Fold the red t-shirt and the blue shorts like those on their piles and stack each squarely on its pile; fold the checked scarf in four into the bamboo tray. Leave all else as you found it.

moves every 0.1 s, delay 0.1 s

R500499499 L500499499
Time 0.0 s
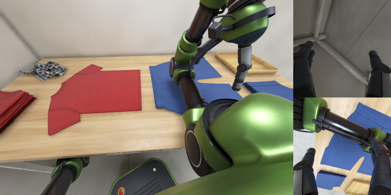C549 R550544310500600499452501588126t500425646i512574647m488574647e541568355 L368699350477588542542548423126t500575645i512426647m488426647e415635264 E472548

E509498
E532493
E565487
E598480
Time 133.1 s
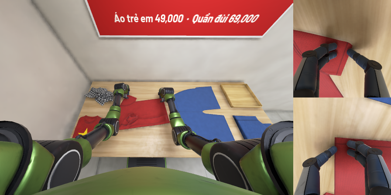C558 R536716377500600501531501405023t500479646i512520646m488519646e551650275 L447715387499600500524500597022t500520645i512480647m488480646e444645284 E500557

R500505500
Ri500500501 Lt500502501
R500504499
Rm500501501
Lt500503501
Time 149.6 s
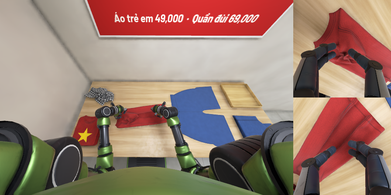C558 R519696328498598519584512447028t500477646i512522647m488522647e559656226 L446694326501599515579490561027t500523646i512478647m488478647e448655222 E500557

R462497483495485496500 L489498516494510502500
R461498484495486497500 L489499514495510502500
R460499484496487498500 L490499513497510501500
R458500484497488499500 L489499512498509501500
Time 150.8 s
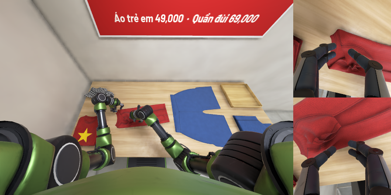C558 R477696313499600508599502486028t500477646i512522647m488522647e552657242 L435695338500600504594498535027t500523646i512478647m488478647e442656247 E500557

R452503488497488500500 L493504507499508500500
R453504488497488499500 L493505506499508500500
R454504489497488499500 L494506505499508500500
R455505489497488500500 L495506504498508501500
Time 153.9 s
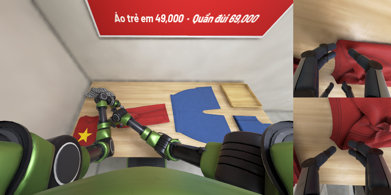C558 R438711305500600500599500515028t500477646i512522647m488522647e526650259 L432710342500600500599500515027t500523646i512478647m488478647e439655256 E500557

R503513500 L503512501
R503512500 L503511500
R502508500 L502508500
R501506500 L501505499
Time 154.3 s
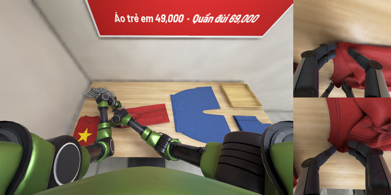C558 R438715305500600500599500515028t500477646i512522647m488522647e526650259 L433714343500600500599500514027t500523646i512478647m488478647e439655257 E500557

R501505499 L501504499
R501503500
Lt500502500
hold
L500502499t500503501
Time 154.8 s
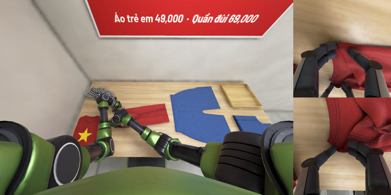C558 R438715306500600500599500515027t500477646i512522646m488522647e526650260 L433715343500600500599500514026t500521645i512478647m488478647e439655258 E500557

R501502499
hold
Lt500503502
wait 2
Rt500504499i500498500m500497499 Lt500498499i500504499m500503499
Rt500512496i500492498m500491497 Lt500490496i500510497m500509497
R501502499500500501500t500520492i500486495m500485495 Lt500483493i500515495m500514496
Rt500518492i500485495m500485495 L500501499
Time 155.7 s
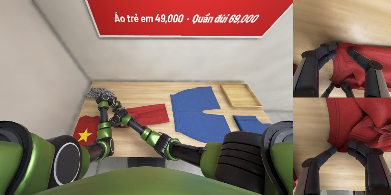C558 R438715306501600500599499515022t500481645i512520646m488520646e526650260 L433715343500600500599500514022t500520644i512481646m488481646e439655258 E500557

R501501499t500517492i500485495m500485495 L500500499t500482492i500514495m500515495
R501501499t500507498i500492498m500492498 L501500499t500490496i500509497m500509497
R501501499t500501501i500497500m500497500 L501501499t500497501i500504500m500503500
R501502499t500498502i500500501m500499501 L501502499t500501502i500501501m500500501
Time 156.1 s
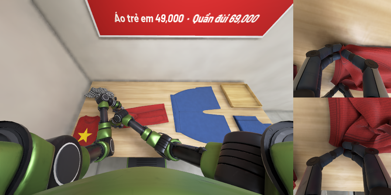C558 R439716305500600500599500515000t500495639i512509643m488509643e527650259 L433715343500600500599500514000t500506639i512491643m488492643e439655257 E500557

Rt500496503i500501502m500501502 L501503499t500503503i500500501m500498502
Rt500495503i500502502m500502502 Lt500504503i500500501
Rt500495503i500503502m500503502 Lt500505503i500499501m500498502
R501503499 Lt500505503i500499501m500497502
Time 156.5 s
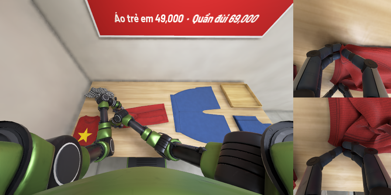C558 R438716306500600500599500515001t500491642i512509644m488509644e526650260 L433716343500600500599500514000t500507641i512490645m488491644e439655258 E500557

Ri500503502m500503501 Lt500505503i500499501
Rt500497501i500505502m500504501 L501503499t500507503i500497501m500496502
Rt500496502i500505503m500505502 Lt500507503m500496502
Rt500496502 L501502499t500507503i500497501m500496502
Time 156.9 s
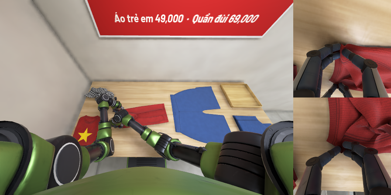C558 R438716306500600500599500515005t500488644i512510644m488510645e526650260 L433715343500600500599500514001t500508642i512489646m488490645e439655258 E500557

Rt500502500i500502502m500501501 Lt500503502i500502500m500499501
R502503499t500514494i500493498m500491497 Lt500495498i500508497m500505498
Rt500524487i500485494m500484493 Lt500488494i500514494m500511495
R501502499i500485494m500484493 Lt500486494i500514494m500512495
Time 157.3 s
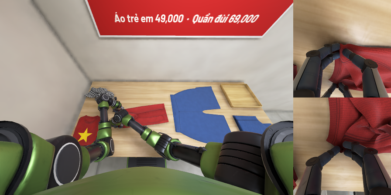C558 R438716306500600500599500515004t500489644i512509644m488510645e526650260 L433715343500600500599500514002t500509642i512489646m488490645e439655258 E500557

Rt500520488i500484493m500483492 Lt500481489i500518491m500516492
Rt500520488m500483492 Lt500480488i500519490m500518491
R501502499t500521487i500484492m500482491 L500502499t500479487i500520490
R501503499i500484492
L500502499t500480488
hold
R501502499
hold
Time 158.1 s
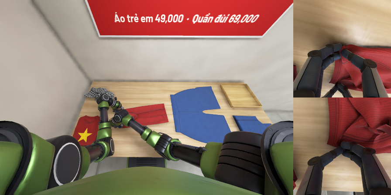C558 R438716306500600500599500515000t500494641i512506643m488506643e526650260 L433716343500600500599500514000t500505641i512492644m488493644e439655258 E500557

hold
R501503499
L500503499
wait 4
R501501499 L501501499
R502498499 L502498499
R503494499 L503495499
R505490499 L504491500
R507485499t500521487 L507487500
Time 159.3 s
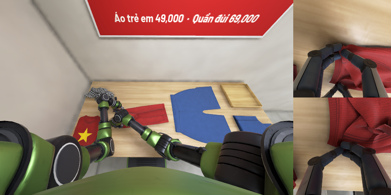C558 R439715305500600500599500515000t500495641i512505643m488506643e527650259 L433715343500600500599500514000t500505641i512492644m488493644e440654257 E500557

R509483499 L509484500
R511482500500500502500i500483491 L511483500500499502500t500480488
R512483500500500503500 L512483500499499503500
R514484501499500504500 L513484501499500504500
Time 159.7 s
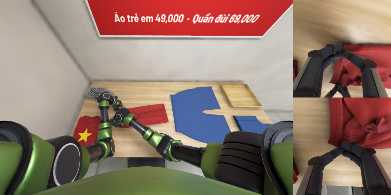C558 R441710306499600500599501515000t500495641i512505643m488506643e529651258 L436710343499600500599501515000t500505641i512493644m488494644e440655257 E500557

R514484501499500504500 L515485501499500504500
R515486501499500504500 L515486502500500504500
R514488501500500504500 L515487501500500504500
R512491500 L512490501
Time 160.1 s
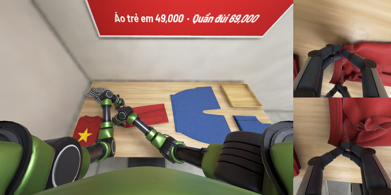C558 R446706306494600499599506515000t500495641i512505643m488506643e533652256 L440706344494600499599506515000t500505641i512493644m488494644e441655257 E500557

R510494500500500502500 L510492500500500502500
R506496500
R504498500
hold
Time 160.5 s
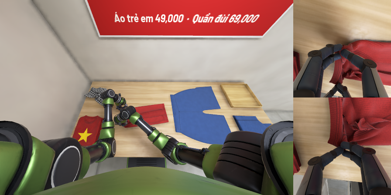C558 R448704306492600499599508515000t500495641i512505643m488506643e536653255 L442703344492600499599508515000t500505641i512492644m488494644e442655257 E500557

hold
hold
R504496499500500501500 L505496500500500502500
R508491500499500503500 L509492500499500503500
R515485501499500505500 L515485501499500505500
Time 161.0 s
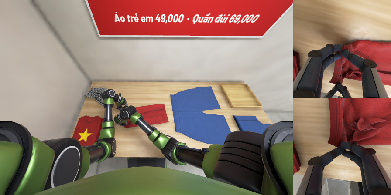C558 R449703307491600499598509515000t500495641i512505643m488506643e537654255 L443703344491600499598509515000t500505641i512492644m488494644e442655257 E500557

R521480502499500507500 L520480502499500507500
R526474503499500509500 L526474503499500509500m500518491
R530471503499500510500 L530470503499500510500
R532468504499500511500 L532468503499500511500
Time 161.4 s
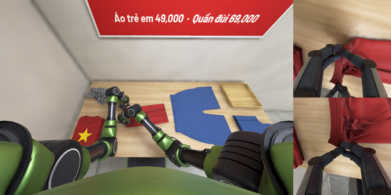C558 R455697307483599497597517515000t500495641i512505643m488506643e542655252 L449697345483599497597517515000t500505641i512492644m488494644e444654259 E500557

R533468503498500511500 L533468503498500511500
R531470503498500510500 L531469503498500510500
R528473503499499509500 L528472503499500509500
R522478502499499507500 L522477502499500507500
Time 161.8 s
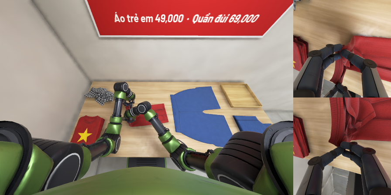C558 R464687309472596496595529514000t500495641i512505643m488506643e548656248 L459687347472596495595528514000t500505641i512493644m488494644e447653264 E500557

R517483501499500505500 L517483501499500506500
R510490500499500503500 L510489501
hold
hold
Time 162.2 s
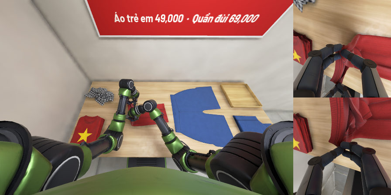C558 R469682310466594494593534514000t500495641i512505643m488506643e550656246 L463682347466594494593534514000t500505641i512493644m488494644e450652268 E500557

L501499499
hold
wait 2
B501495500
B503482500
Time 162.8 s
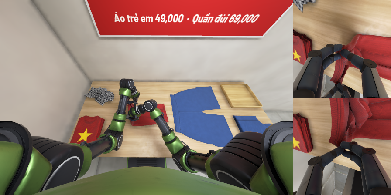C558 R469681310466594494593534514000t500495641i512505643m488506643e551656246 L464681347466594494593535514000t500505641i512493644m488494644e451651268 E500557

B505466500
B506456500
B506453500
B505459500
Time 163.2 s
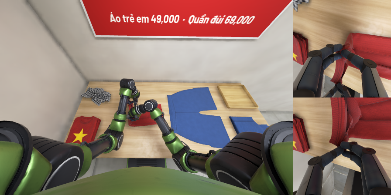C558 R471682310466594494593534514000t500495641i512505643m488506643e553656246 L466682348466594494593534514000t500505641i512493644m488494644e453651268 E500557

B504473500
hold
hold
hold
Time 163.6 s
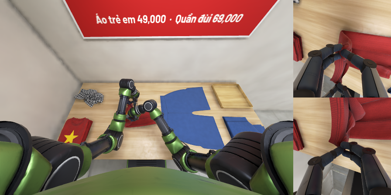C558 R467681309465594494593535514000t500495641i512505643m488506643e546656245 L462681347465594494593535514000t500505641i512493644m488494644e446652267 E500557

hold
hold
hold
hold
